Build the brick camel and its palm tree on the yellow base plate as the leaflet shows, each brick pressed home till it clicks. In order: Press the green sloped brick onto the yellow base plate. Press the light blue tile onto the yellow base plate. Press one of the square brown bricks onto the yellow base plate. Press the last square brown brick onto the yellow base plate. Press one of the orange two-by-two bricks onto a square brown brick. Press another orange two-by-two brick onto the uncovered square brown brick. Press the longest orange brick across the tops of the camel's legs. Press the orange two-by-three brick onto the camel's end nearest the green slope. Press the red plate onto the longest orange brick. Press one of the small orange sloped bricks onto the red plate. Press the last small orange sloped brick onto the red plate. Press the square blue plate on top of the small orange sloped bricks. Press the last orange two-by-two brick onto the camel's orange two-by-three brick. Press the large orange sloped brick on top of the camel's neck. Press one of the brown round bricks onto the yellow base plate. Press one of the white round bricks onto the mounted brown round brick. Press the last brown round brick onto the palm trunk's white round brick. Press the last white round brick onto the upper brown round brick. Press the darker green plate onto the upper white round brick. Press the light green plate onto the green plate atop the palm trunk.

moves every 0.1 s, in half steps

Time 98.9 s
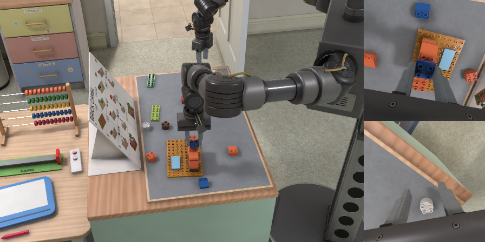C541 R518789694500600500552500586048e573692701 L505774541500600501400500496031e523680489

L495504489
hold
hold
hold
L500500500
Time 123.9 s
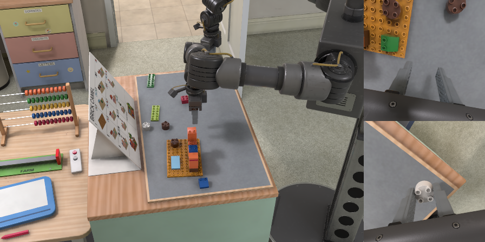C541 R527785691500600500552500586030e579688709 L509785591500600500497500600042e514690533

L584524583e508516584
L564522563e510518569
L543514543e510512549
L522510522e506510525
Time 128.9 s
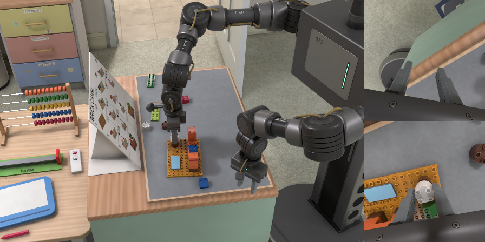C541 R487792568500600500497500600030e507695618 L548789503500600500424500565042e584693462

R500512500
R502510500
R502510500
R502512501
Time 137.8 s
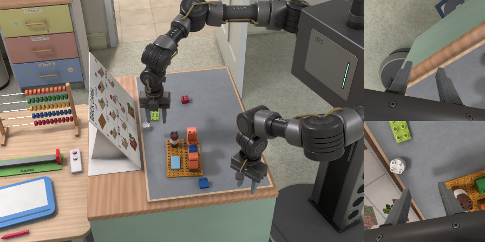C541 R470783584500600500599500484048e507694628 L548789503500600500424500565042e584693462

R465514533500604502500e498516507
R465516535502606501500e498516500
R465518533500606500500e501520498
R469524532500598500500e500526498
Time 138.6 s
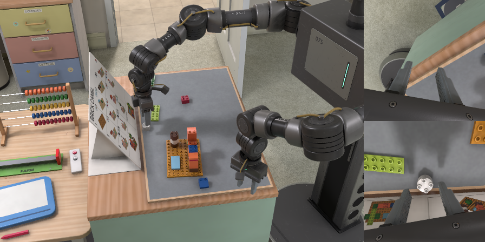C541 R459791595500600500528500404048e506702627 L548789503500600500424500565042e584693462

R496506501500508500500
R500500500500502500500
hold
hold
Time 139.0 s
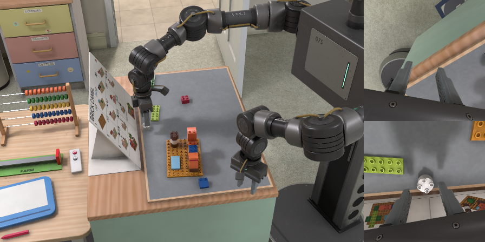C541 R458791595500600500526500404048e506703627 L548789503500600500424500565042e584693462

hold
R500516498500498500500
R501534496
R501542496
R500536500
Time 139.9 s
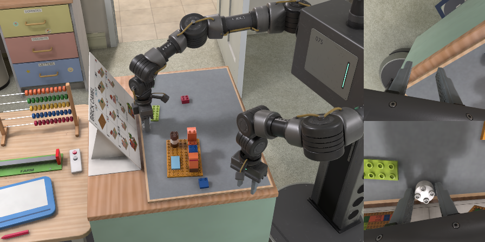C541 R458800594500600500527500404032e507709624 L548789503500600500424500565042e584693462

R502500500500500500468
R500496500
R502474500500498500500
R508448492500494500500
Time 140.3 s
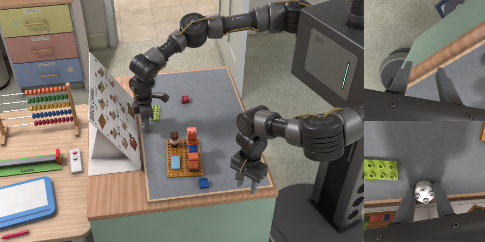C541 R459798594500600500528500404031e507707625 L548789503500600500424500565042e584693462

R530426470500482500500
R557418447500468500500e498426519
R583424425500456500500e501426506
R597438415500450500500e504436491
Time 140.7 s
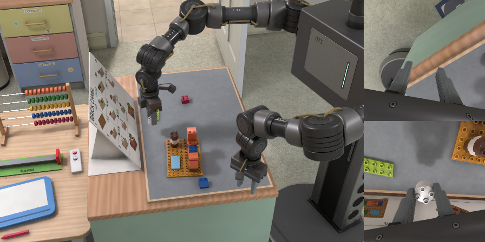C541 R468784585499600500545500411031e506695628 L548789503500600500424500565042e584693462

R594460412500450498500e507446470
R584476420500454498500e508458457
R562494442500464498500
R541506464500478498500
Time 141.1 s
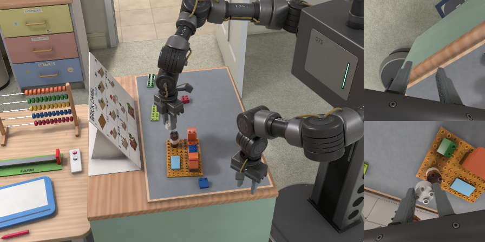C541 R484778570499600500570501429031e508687622 L548789503500600500424500565042e584694462

R519510483500490498500
R510508491500494500500
hold
hold
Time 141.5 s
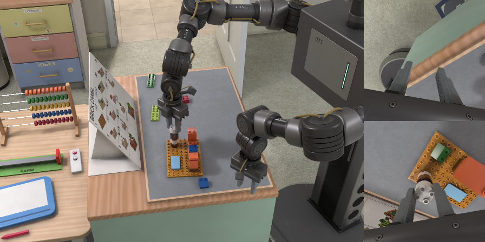C541 R487780568500600500574500433031e508688620 L548789503500600500424500565042e584693462

hold
hold
R500510500
R500520500500502500500
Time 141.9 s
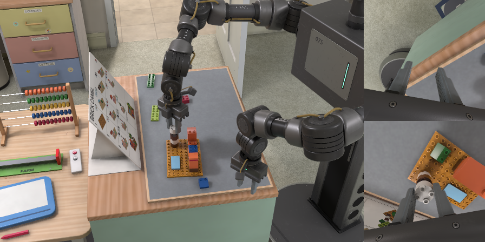C541 R487781568500600500574500433031e508688620 L548789503500600500424500565042e584693462

R500520500
R500514500
R500510500
R502510501
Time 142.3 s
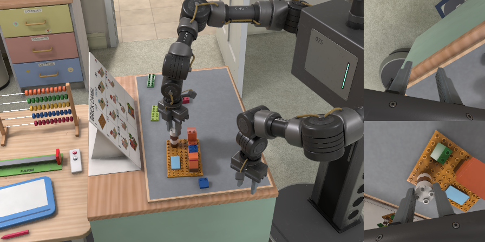C541 R487783568500600500573500432031e508690620 L548789503500600500424500565042e584693462

R500510502
R500512500
R500510500
R500508500
hold
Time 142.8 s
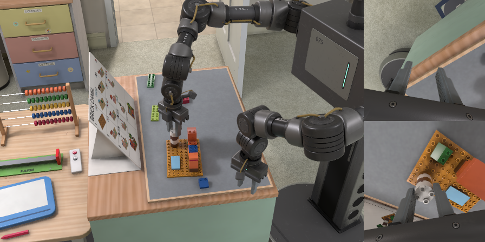C541 R487784568500600500573500432031e508691620 L548789503500600500424500565042e584694462

hold
R500506500
R500502500
R500500500
R500498500500500500511
hold
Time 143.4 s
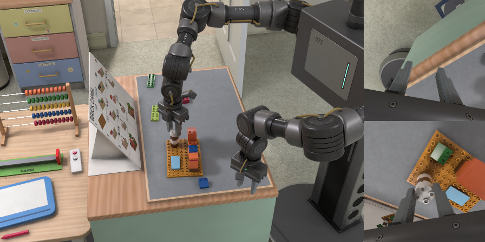C541 R487784568500600500573500432031e508691620 L548789503500600500424500565042e584694462

hold
hold
R500496500
R500474500
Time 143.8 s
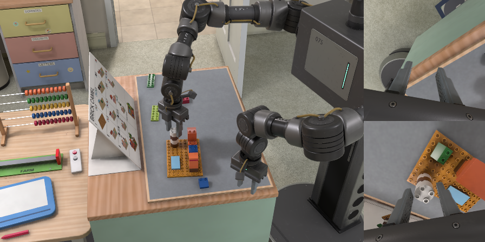C541 R487783568500600500573500432042e508690620 L548789503500600500424500565042e584693462

R500454508500498498500
R489450548500492500500
R477466594500482500506e500468584
R467484627500476500500e502474604
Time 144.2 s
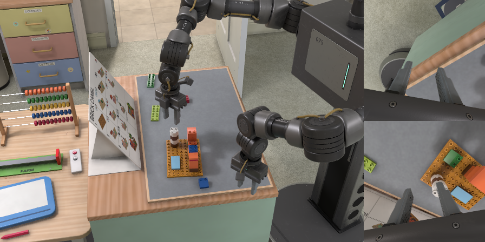C541 R484775579500600500578500438042e508685629 L548789503500600500424500565042e584693462

R465496638500474498500
R464504640500472500500
R465508638500472500500
R465510638500474500500
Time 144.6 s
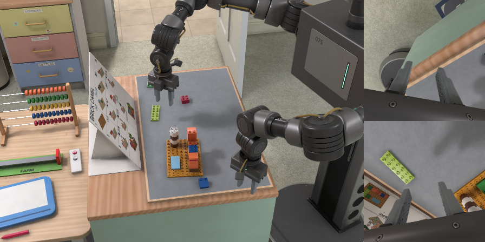C541 R477776607500600499589500454048e510683651 L548789503500600500424500565042e584693462

R466512640502474500500e522502585
R464514640502472500500e523508577
R463514638500472500500e524516573
R466518640500474500500e525522570
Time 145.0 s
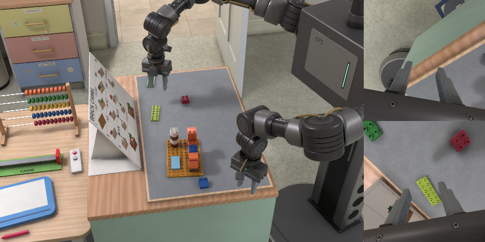C541 R470779634501600499596499471048e514685667 L548789503500600500424500565042e584693462

R465522638500474502500e523532560
R465524636502472501500
R466528634502472501500
R470532622502476500500e504536516
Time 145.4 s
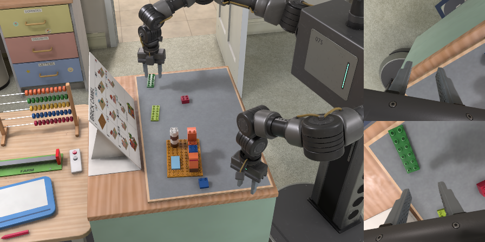C541 R463784661500600500599500489048e518691676 L548789503500600500424500565042e584694462

R472536607500478500500e499548504
R481538575500484500500
R488534544500490502500
R492520518
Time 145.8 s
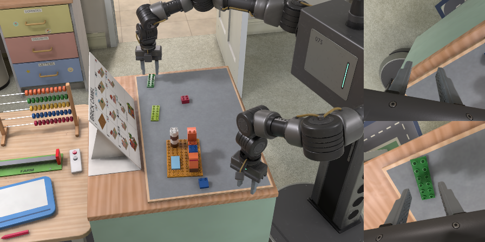C541 R459791675500600499600500498048e517699676 L548789503500600500424500565042e584694462

hold
R500500500
hold
hold
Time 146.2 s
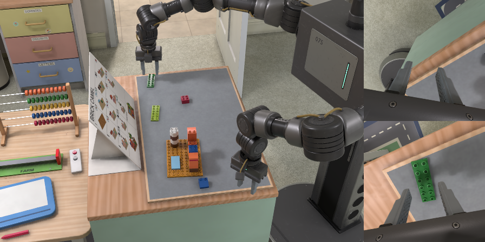C541 R459791675500600500600500498048e517699676 L548789503500600500424500565042e584693462

R500520500
R501538498
R502546500
R500540500
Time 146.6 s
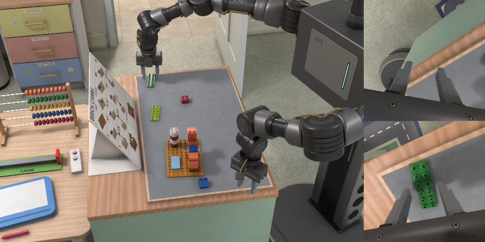C541 R459798675500600500600500498048e516703675 L548789503500600500424500565042e584694462

R500526500
R500514500500500500460
R502504500500500500460
R502500500500500500460
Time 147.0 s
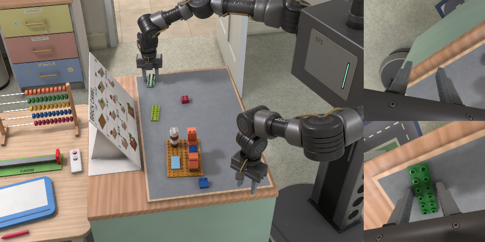C541 R459801675500600500600500498035e516706674 L548789503500600500424500565042e584694462

R500498498500500500460
R500498498500500500469
hold
R502496500
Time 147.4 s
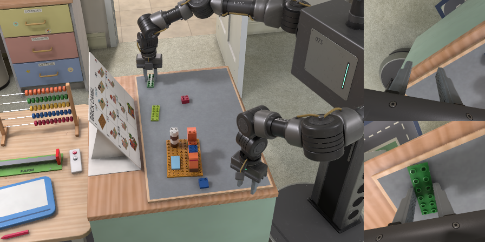C541 R459801675500600500600500498031e516705674 L548789503500600500424500565042e584694462

R502478493
R506460480
R515452443
R525454406500498500500
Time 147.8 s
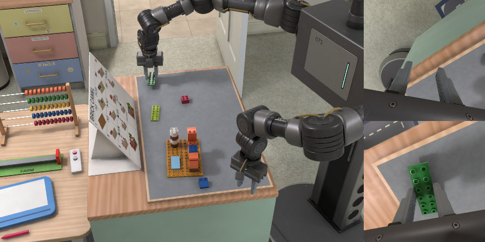C541 R461794668500600500600500498031e517701676 L548789503500600500424500565042e584694462

R531458380
R533462371500498500500
R534466366500498498500
R535468364500496498500
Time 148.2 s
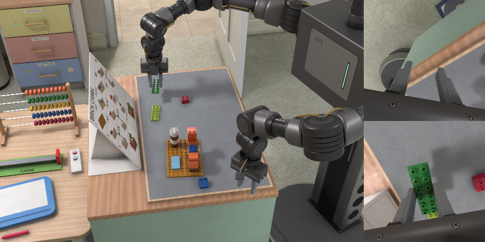C541 R467786642500600500600500500031e516697674 L548789503500600500424500565042e584694462

R535470364e477472446
R535472364e476466436
R535472364500498500500e476460424
R536474366e476474417
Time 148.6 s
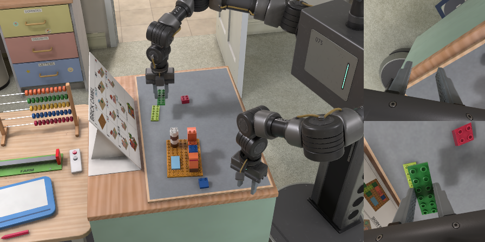C541 R475781616500600501600500501031e511691662 L548789503500600500424500565042e584694462

R535474364e478476409
R534478366498498499500e483476403
R533478364498496499500e488474398
R534480368500496500500e493478393
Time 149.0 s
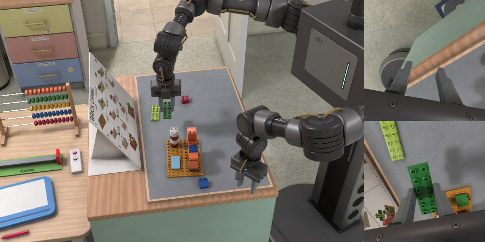C541 R481776590500600500600500503031e508686643 L548789503500600500424500565042e584694462

R534486375e497488394
R529492390
R520498421
R513504452
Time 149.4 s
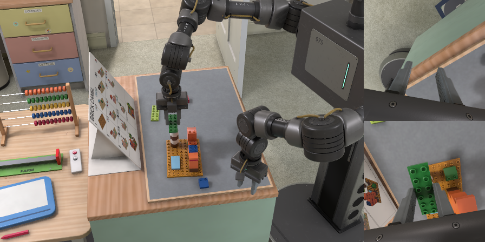C541 R487775570500600501600500504031e508685624 L548789503500600500424500565042e584693462

R507506476
R504504489498498500500
hold
hold
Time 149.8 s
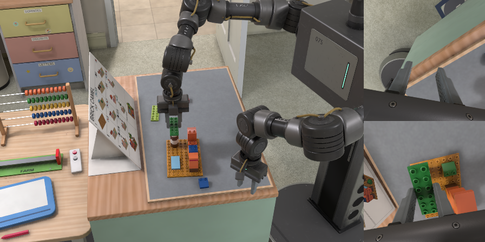C541 R487776568500600500600500504031e508686621 L548789503500600500424500565042e584693462

R500500500
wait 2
R500506502
R500510502
R500514502
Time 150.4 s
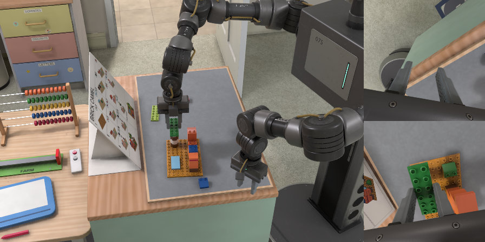C541 R487777568500600500600500504031e508686621 L548789503500600500424500565042e584693462

R500512502
R500512500
R500512500
R500512500
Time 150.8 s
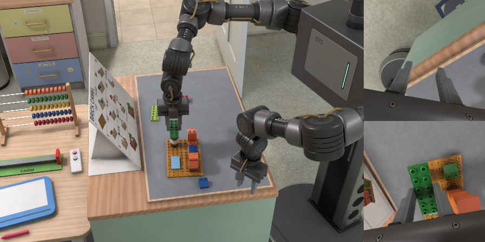C541 R487779568500600500600500504031e508688621 L548789503500600500424500565042e584693462

R500510500
R500512500
R500514500
hold
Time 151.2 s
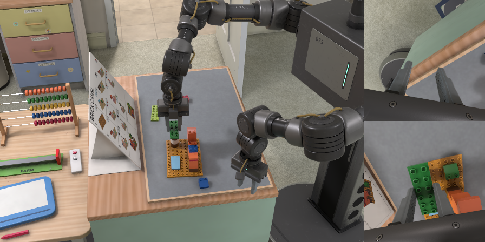C541 R487780568500600500600500504031e508689621 L548789503500600500424500565042e584693462

R500512500
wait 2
R500508500
R500502500
R500500500
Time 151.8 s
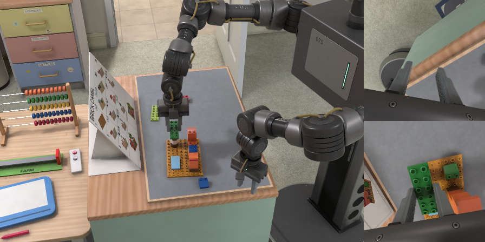C541 R487780568500600500600500504031e508689621 L548789503500600500424500565042e584694462

R500498500500502500511
hold
R500498500500500500500
hold
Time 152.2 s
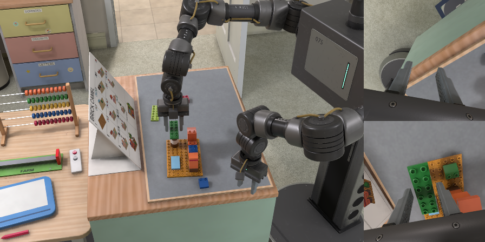C541 R487780568500600500600500504042e508689621 L548789503500600500424500565042e584693462

R500496500
R500480500
R498462507500494500500
R486462536500468500500
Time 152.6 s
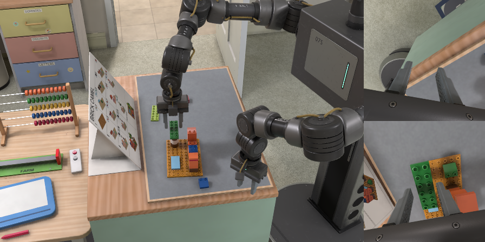C541 R487775569500600500600500507042e508686622 L548789503500600500424500565042e584693462

R472476572500438500540e501468557
R460498598500416500540e502472569
R455512605500408498540
R456522607500406500540
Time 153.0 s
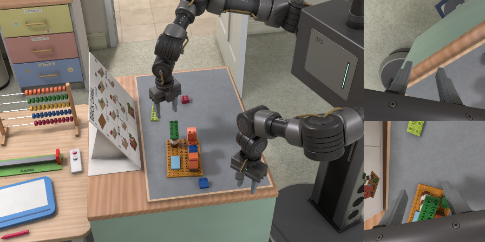C541 R479775587500600500581500559068e508681634 L548789503500600500424500565042e584694462

R455526605500406500540e503514571
R458534607500404500534e500534570
R457542605500406500500e501544564
R461548594500418502500e502544551
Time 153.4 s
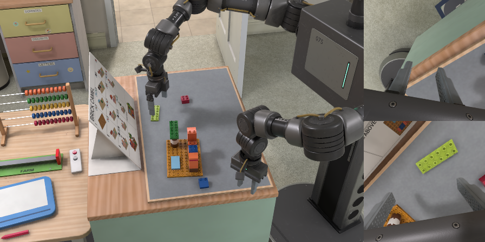C541 R470782608501600500530500595110e508686647 L548789503500600500424500565042e584693462

R467552578500432502500e502542534
R479546548500454502500e500540518
R490536525500476500500e499534506
R498522509500490500500
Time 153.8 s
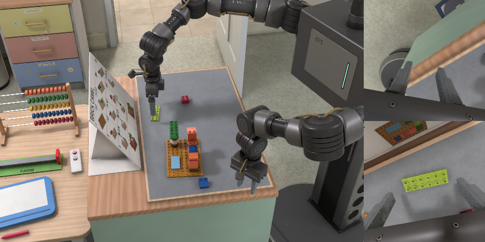C541 R466791617500600500503500600110e509694652 L548789503500600500424500565042e584693462

hold
hold
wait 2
R500500500
R500504500
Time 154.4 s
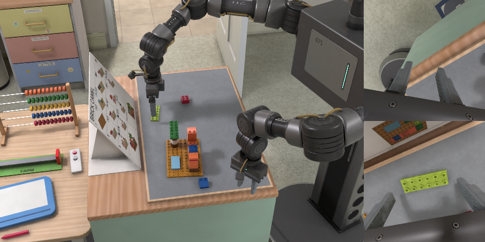C541 R466791617500600500502500600110e509695653 L548789503500600500424500565042e584694462

R500520500
R500536500
R500544500
R500540500
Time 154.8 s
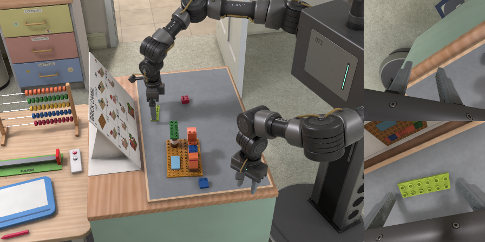C541 R466797617500600500502500600110e508698651 L548789503500600500424500565042e584694462

R502528500
R500514500500500502460
R500504500500500502460
R502500500500500500460
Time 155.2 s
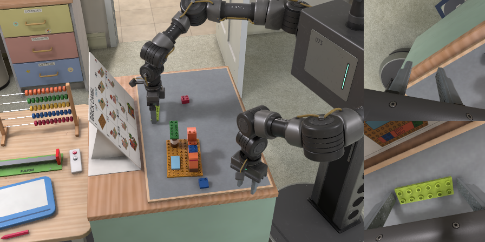C541 R466801617500600500502500600108e508701651 L548789503500600500424500565042e584694462

R502500500500500500460
R500500500500500500460
R500500500500500500490
R500496500500500500490
R503476495500504500490
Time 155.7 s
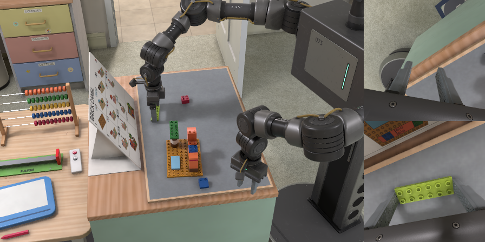C541 R466801617500600500502500600095e508701651 L548789503500600500424500565042e584694462

R506450484500516500500
R521428450500544500500
R535416415500572500500
R544416391500592500500e494458450
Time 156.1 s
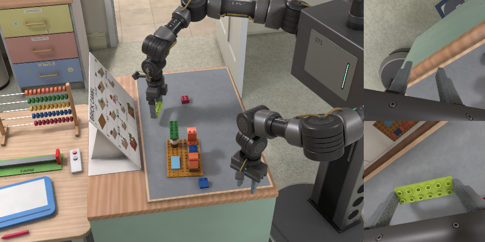C541 R470789609499600500528501596095e508695650 L548789503500600500424500565042e584694462

R548420382501602498500e494450432
R549424379500606498500e497442418
R552430381500606498500e502442415
R549440387500602500500e508444412
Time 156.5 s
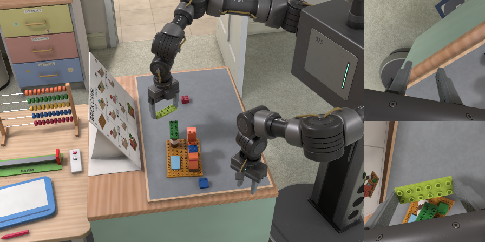C541 R479773585500600500584500555095e508684636 L548789503500600500424500565042e584693462

R544454399500590500500e509460418
R531474425500568500500e508478438
R519490452500544498500e505490462
R509500477500524498500e504494481
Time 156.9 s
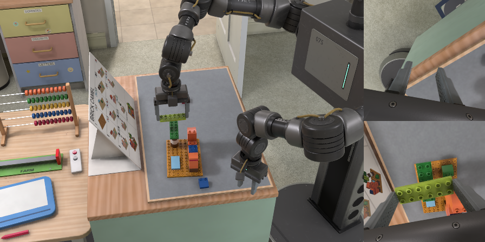C541 R486767569500600501600500509095e509679623 L548789503500600500424500565042e584693462

R504502489500512500500e504492489
Re503494495
hold
hold
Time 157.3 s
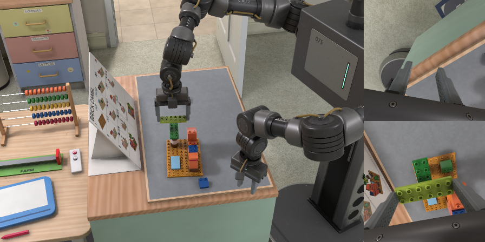C541 R487767568500600500600500504095e510678621 L548789503500600500424500565042e584694462

hold
hold
R500516500
R500532500
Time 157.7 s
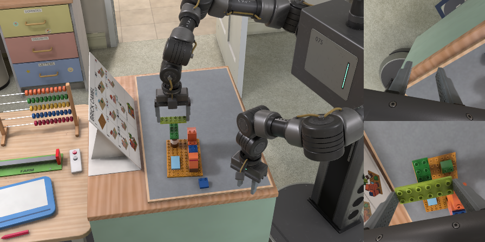C541 R487769568500600500600500504095e510678621 L548789503500600500424500565042e584694462

R502542500
R502540500
R502530500
R502520500
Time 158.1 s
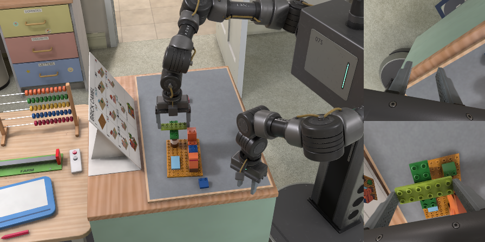C541 R487776568500600501600500504095e509683620 L548789503500600500424500565042e584694462

R500510500498500500500
R500510500
R500510500
R500512500
